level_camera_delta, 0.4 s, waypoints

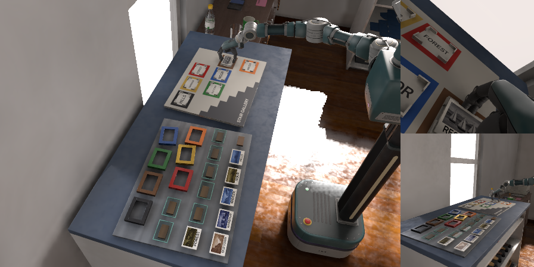R 165 1115 1530, 1 100 3, -94 0 34, 49, tips 15 12 124, 24 76 125, 7 77 125, -10 43 56, -22 42 51. Base. Camera 1144, 1 75 66, 100 -1 0

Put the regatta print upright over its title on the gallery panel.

R501502500500500500502t500499500i500501500m500501500r500499500l501500501 B500500500
